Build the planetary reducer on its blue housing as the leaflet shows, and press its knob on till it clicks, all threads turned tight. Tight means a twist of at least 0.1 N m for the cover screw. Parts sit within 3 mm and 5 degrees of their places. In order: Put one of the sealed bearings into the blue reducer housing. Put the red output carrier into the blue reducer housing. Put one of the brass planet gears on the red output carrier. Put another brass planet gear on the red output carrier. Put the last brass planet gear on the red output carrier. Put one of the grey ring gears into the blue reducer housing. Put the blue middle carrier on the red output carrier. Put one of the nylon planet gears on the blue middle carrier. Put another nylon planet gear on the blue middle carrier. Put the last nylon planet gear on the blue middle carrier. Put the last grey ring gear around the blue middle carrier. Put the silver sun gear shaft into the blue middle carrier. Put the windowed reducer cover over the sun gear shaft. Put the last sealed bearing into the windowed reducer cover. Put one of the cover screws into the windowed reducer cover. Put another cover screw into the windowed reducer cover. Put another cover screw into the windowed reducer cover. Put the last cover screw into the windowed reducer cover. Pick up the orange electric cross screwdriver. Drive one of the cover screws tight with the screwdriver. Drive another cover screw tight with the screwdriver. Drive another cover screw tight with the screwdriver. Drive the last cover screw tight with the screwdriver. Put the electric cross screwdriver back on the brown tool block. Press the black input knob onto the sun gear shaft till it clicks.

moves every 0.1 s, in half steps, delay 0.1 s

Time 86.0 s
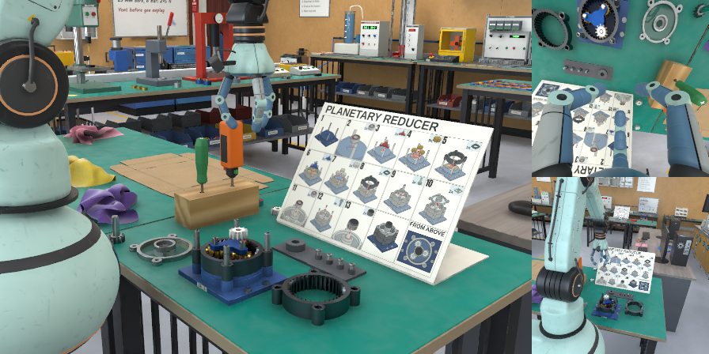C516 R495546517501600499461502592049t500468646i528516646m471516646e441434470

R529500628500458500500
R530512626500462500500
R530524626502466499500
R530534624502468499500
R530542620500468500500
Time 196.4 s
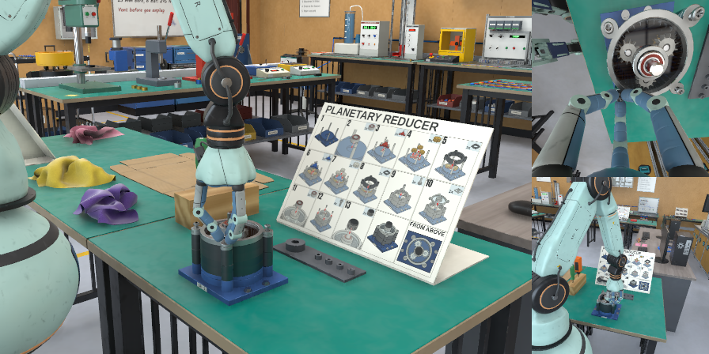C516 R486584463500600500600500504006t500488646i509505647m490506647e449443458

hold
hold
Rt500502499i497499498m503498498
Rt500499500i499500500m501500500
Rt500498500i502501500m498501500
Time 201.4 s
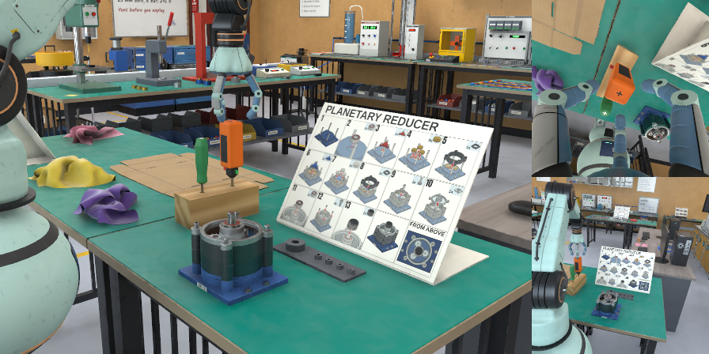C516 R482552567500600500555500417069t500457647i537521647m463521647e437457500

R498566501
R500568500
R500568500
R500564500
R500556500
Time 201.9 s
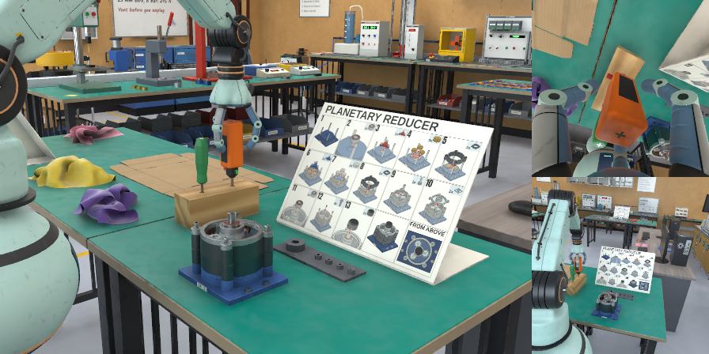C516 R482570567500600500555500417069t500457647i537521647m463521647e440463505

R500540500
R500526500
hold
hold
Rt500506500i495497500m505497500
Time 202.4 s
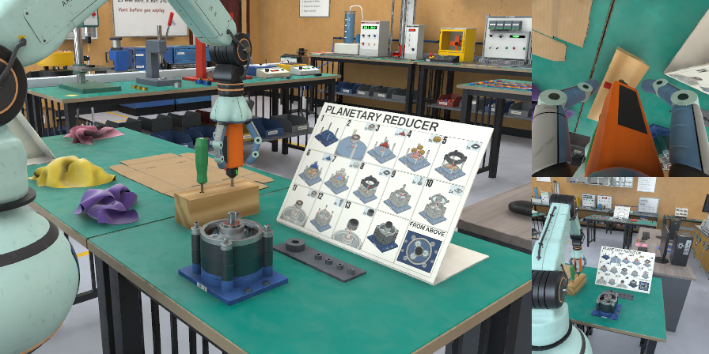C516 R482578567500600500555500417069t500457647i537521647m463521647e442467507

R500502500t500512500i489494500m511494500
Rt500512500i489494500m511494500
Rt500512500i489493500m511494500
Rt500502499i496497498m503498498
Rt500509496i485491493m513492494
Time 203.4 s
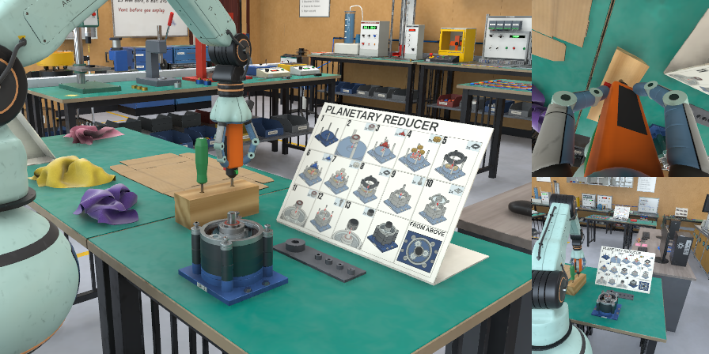C516 R482578567500600500555500417040t500475644i527514646m475513645e442467507

hold
Ri464482478
hold
R500490500
R500476500
R500452500
R500434500
R500422500
R501422496i465483478m534484479
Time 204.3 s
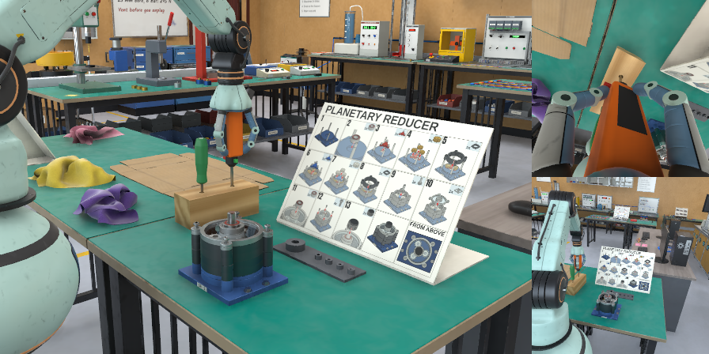C516 R482569567500600500555500417039t500475644i526514646m475513645e440463505

R506430479
R512440456
R520444427
R525448401
R528456389
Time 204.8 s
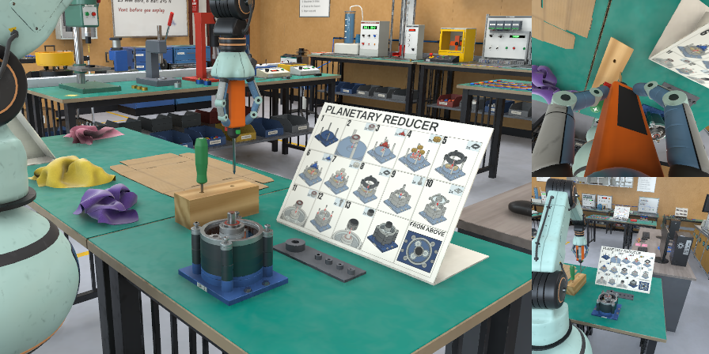C516 R485551558500600501555501417039t500475644i526514646m475513645e437452494

R531462386
R530468384
R528476381
R527486379
R527494379
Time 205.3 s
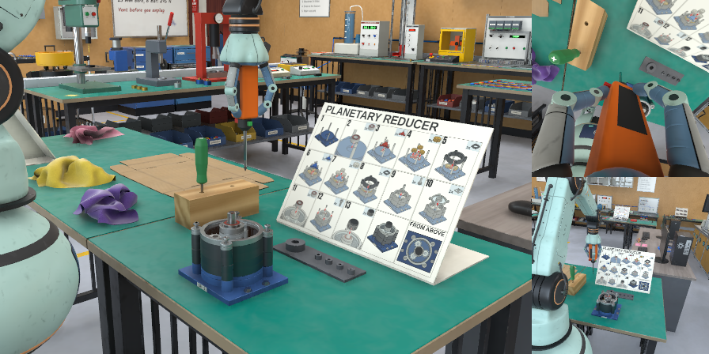C516 R492542526500600501555501417039t500475644i526514646m475513645e434440475

R527500377
R527504379i464484478m534485479
R526508383
R525514387
R521520408
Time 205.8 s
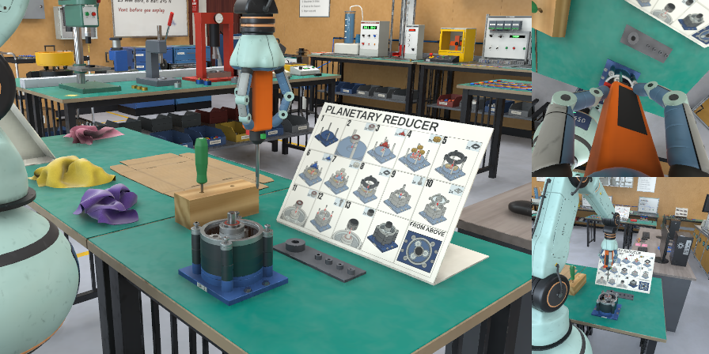C516 R499543494500600501555501417039t500475644i526514646m475513645e431435462

R515526429498502499500
R509526461
R505522483
R502512494
hold
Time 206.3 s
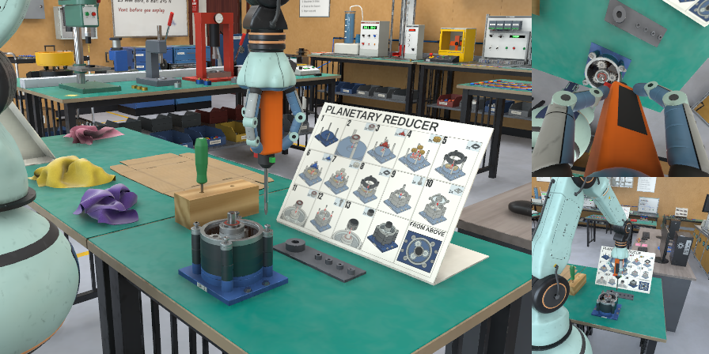C516 R502549478500600501555500416039t500475644i526514646m475513645e434435458

hold
hold
hold
R502506501m535486479
R503512503
R501516502
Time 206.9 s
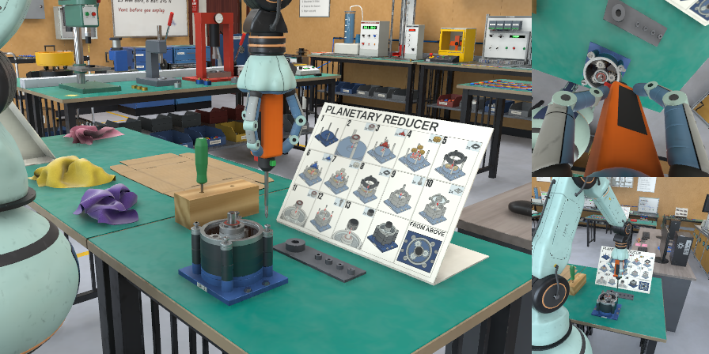C516 R502550477500600500555500416039t500475644i526514646m475513645e435436458

R501518502
R500516500
R500514500
hold
R500512500t500521490i463484477
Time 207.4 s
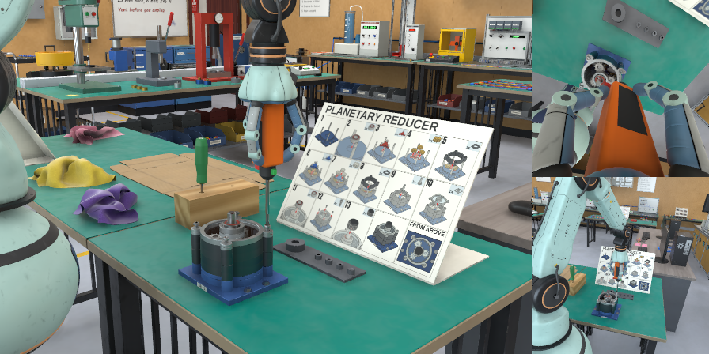C516 R503554478500600500555500416039t500475644i526514646m475513645e438437459

hold
hold
R501512498
hold
hold
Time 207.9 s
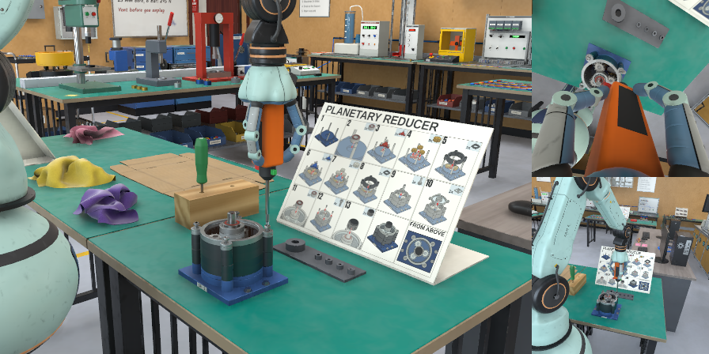C516 R503554478500600500555500416039t500475644i526514646m475513645e438437459

R500512500
hold
hold
Rt500520490m536486478
R501512498
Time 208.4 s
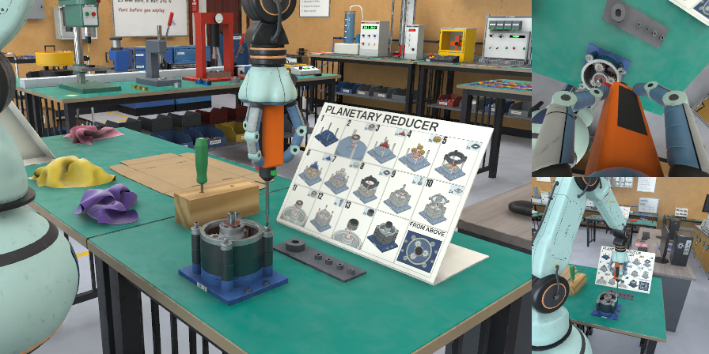C516 R503554478500600500555500416039t500475644i526514646m475513645e438437459

hold
hold
hold
hold
R500510500
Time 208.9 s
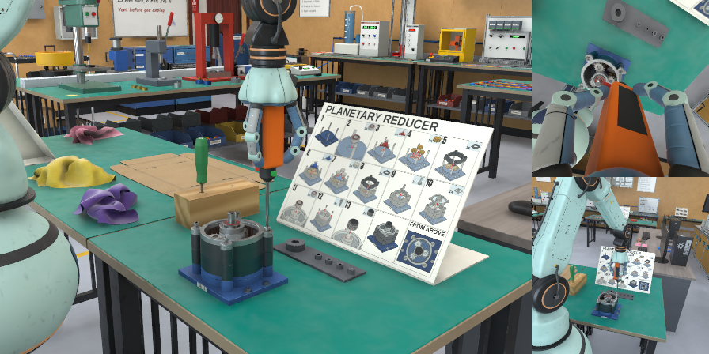C516 R503555478500600500555500416039t500475644i526514646m475513645e438437459

hold
hold
R500510500
hold
R501510498
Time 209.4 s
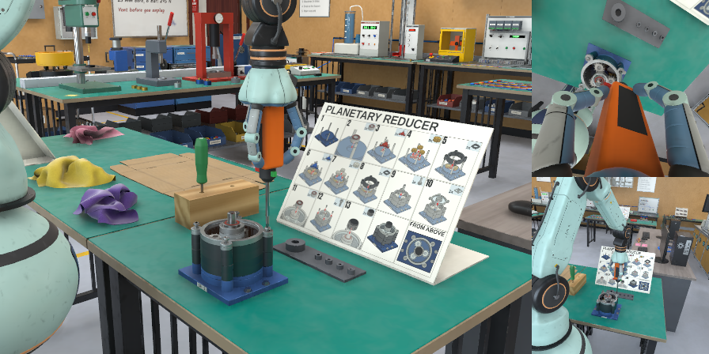C516 R503555478500600500555500416039t500475644i526514646m475513645e438437459

hold
hold
R500510500t500520491i462485476m536486477
hold
hold
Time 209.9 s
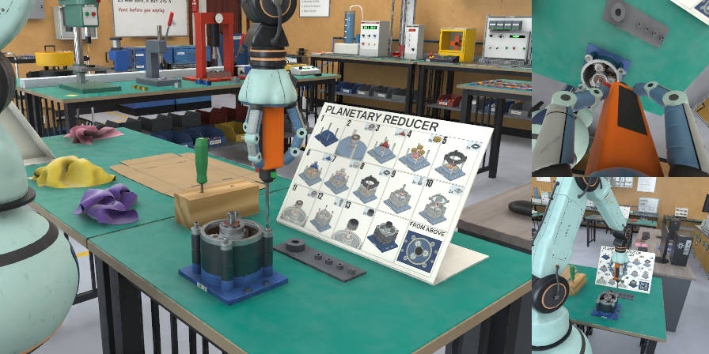C516 R503555478500600500555500416039t500475644i526514646m475513645e438437459

hold
hold
hold
R501510498
hold
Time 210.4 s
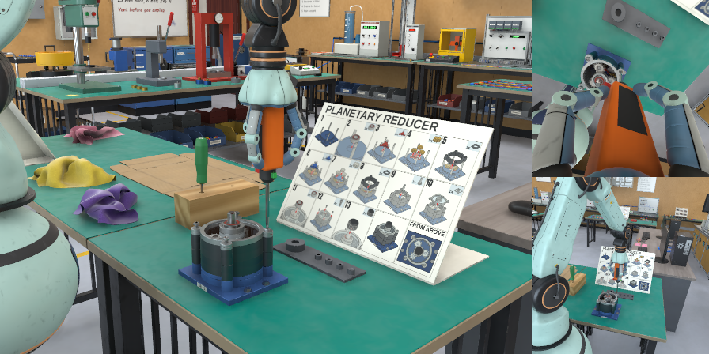C516 R503555478500600500555500416039t500475644i526514646m475513645e438437459

hold
hold
R500508500500500500500
hold
hold
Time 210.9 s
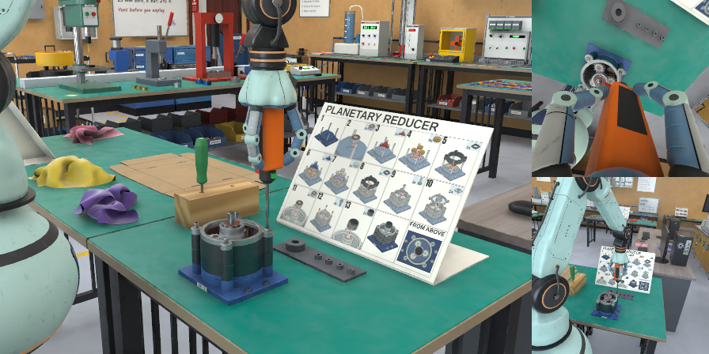C516 R503555478500600500555500417039t500475644i526514646m475514645e438437459

hold
Rt500519492i461486476m536485477
hold
Ri461488477m535483477
hold
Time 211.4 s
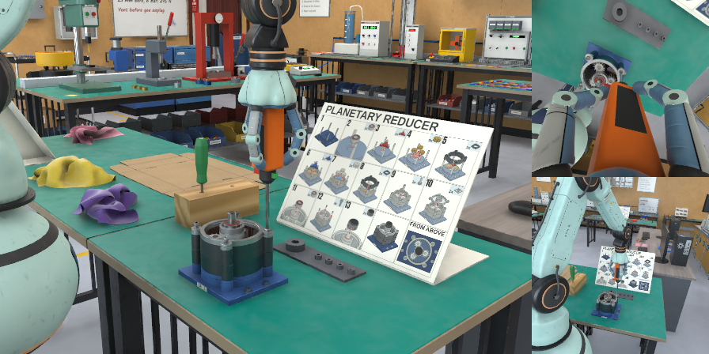C516 R502555478500600500556500417040t500475645i528512646m477516645e439437459

Ri459491477m533480477
R502506499501496498500
R502504499501488498500
R502502499500484500500i457490475
R501498498500484500500
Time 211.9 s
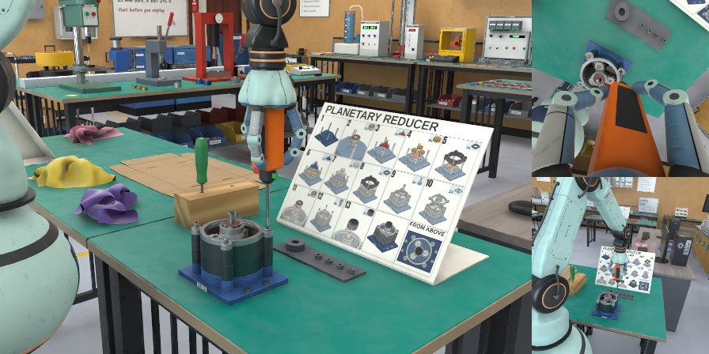C516 R502555478500600500561500421040t500475645i528512646m477515645e438437459

R501484498500488500500
R498468499
R492468508499502498500
R484480521498506499500
R469488537500510500500
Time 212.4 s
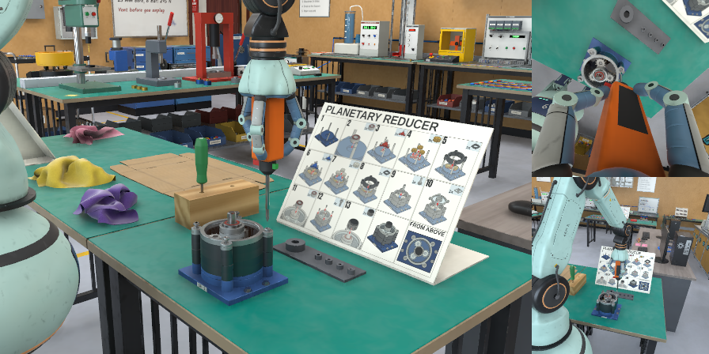C516 R502551478501600500567500426039t500475645i527514646m476514645e435436459

R457496552500512500500
R451498557500512500500
R452498553500512500500
R466498541502510501500
R479498525501506502500
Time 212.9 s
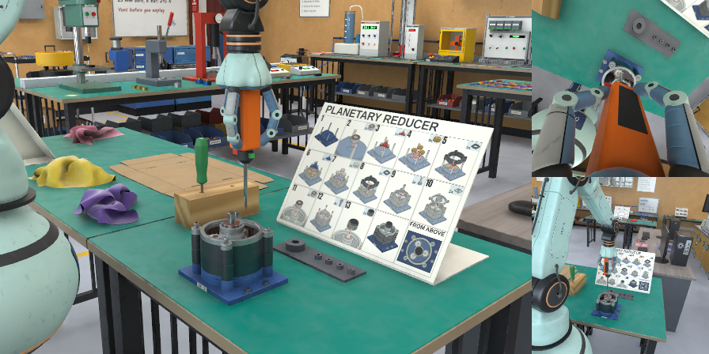C516 R491550491501600499559499419039t500475645i527514646m475514645e429434462

R491498512
hold
Rt500517492
hold
hold
R500506500
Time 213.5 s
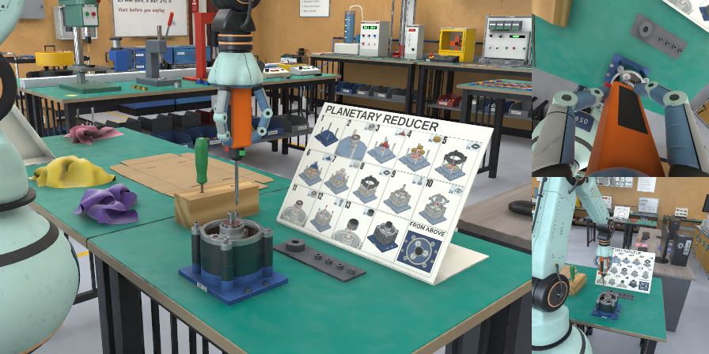C516 R489550495500600500557500418039t500475645i527514646m475514645e428434462

R498512501
R498516501
R499518502
R499518502
R500514500
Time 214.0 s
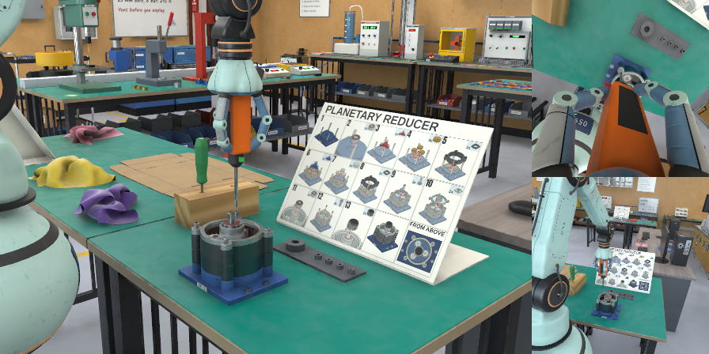C516 R488553495500600500557500418039t500475645i527514646m475514645e430435464

hold
hold
hold
R500512500i458488474
hold
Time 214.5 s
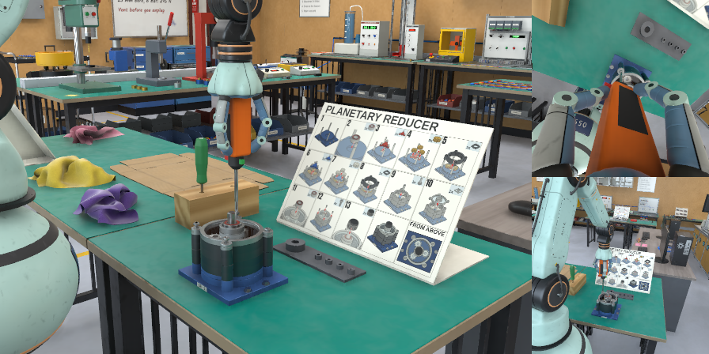C516 R488554495500600500557500418039t500475645i527514646m475514645e431435464

hold
Ri459489475
Rm535484477
hold
hold
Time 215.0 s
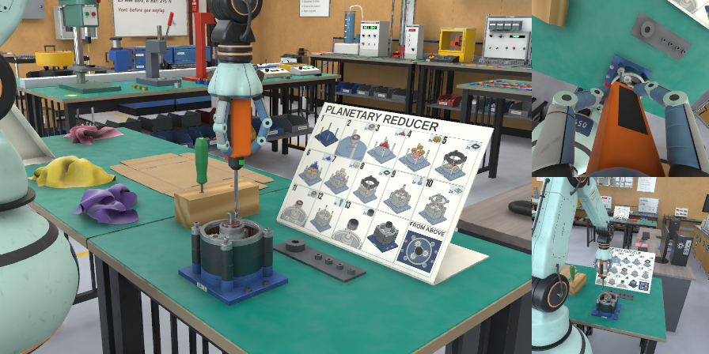C516 R488554495500600500557500418039t500475645i526515646m475514645e431435464

Ri459488475m536483476
R498510499
hold
R500510500
hold
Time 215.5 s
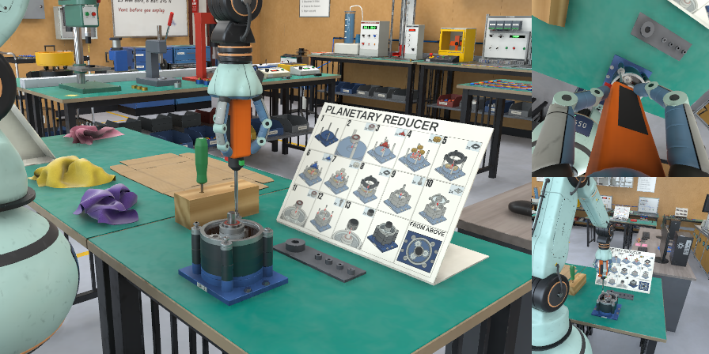C516 R488554496500600500557500418039t500475645i526515646m475514645e431435464

Rt500516493m536484477
hold
hold
R498510499
hold
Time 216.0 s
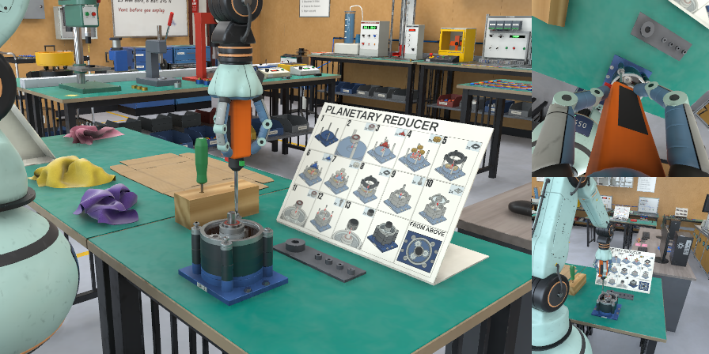C516 R488555496500600500557500418039t500475645i526515646m475514645e431435464

hold
hold
hold
hold
R500510500
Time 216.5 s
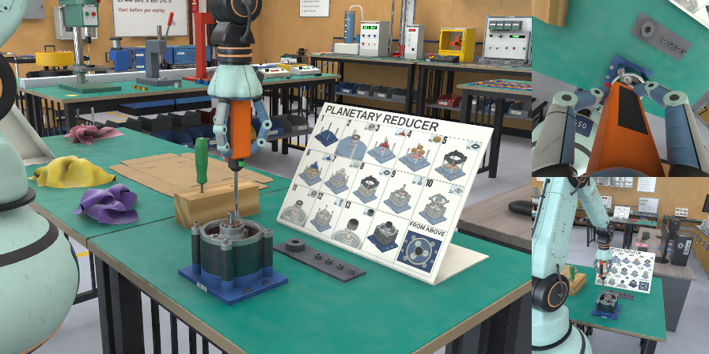C516 R488555496500600500557500418039t500475645i526515646m475514645e431435464

hold
hold
hold
hold
hold
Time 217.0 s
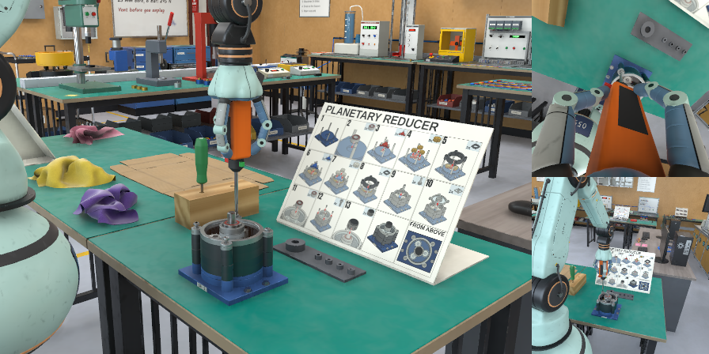C516 R488555496500600500557500418039t500475645i526515646m475514645e431435464

hold
hold
hold
R499510498
hold
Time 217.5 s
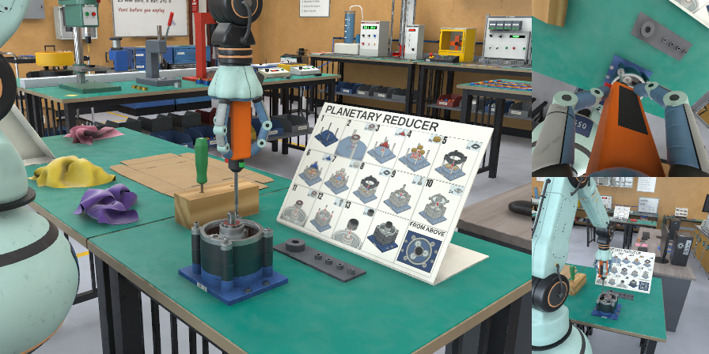C516 R488555496500600500557500418039t500475645i526515646m475514645e431435464

Rm537484476
R500508500t500515493i459489476
hold
Rm536485477
hold
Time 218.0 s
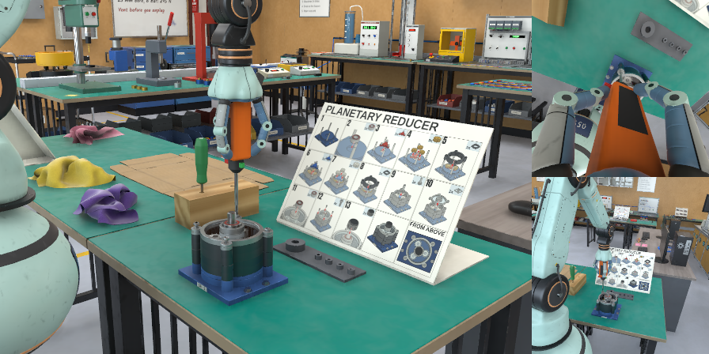C516 R488555495500600500557500418040t500475645i526515646m475514645e431435464

hold
hold
hold
Ri459491476m536483476
hold
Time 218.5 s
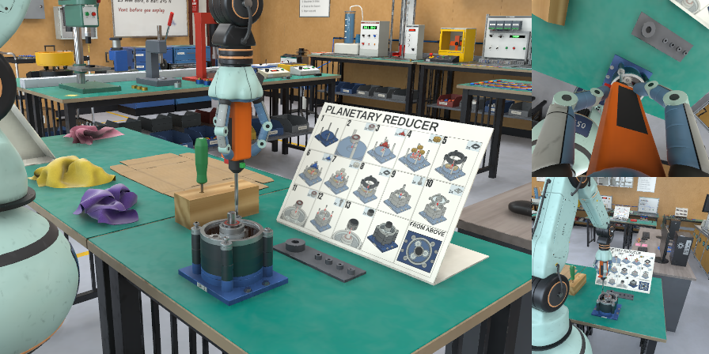C516 R488556495499600500558501419040t500475645i527514646m476516645e432435464

Ri457493476m536481475
hold
hold
Rt501515494m535480476
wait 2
R500506500501500498500
R500506500500492500500i457494476m535480475
R500504500500486500500
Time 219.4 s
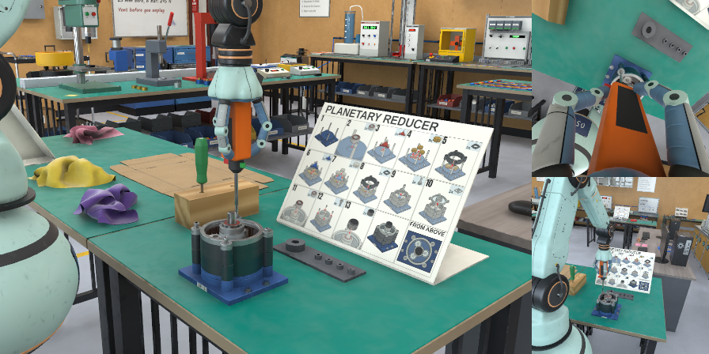C516 R488555495500600500560500420040t500475645i527513646m476515645e431435464

R500500500500482500500
R498490499500484500500t501515493m535482477
R499474498i458491475m535484478
R495464495t501515493i457488473m536485477
R487470488500504500500t501514494
